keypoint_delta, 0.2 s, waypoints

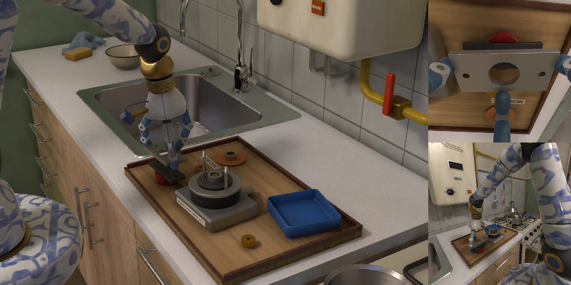R -98 570 1133, 12 99 8, -6 -7 100, 76, tips 0 -60 146, 59 36 146, -6 8 142. Base. Camera 660, -1 44 90, 100 2 0

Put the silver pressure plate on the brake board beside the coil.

R499516501499500516501502485t501518499i480477500m502499498 B500500500
